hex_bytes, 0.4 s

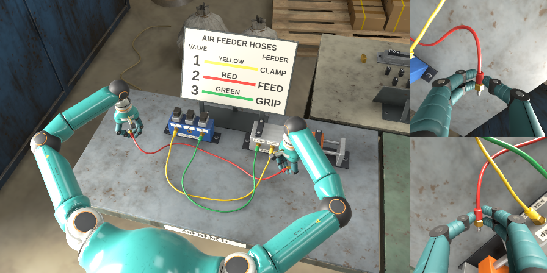R 257 1187 827, -1 100 1, -46 -1 89, 8, tips 0 -13 144, 12 12 146, -12 13 146. L -329 1143 978, 0 100 1, -91 0 -41, 8, tips 0 14 144, 12 -11 146, -12 -12 145. Base. Camera 1246, -3 77 64, 100 4 0

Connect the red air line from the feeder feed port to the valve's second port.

7BA85B7DE7FC7FE370FFF800800800800800800800800800AC943482D80C81DCBEFFF800800800800800800800800800800800800
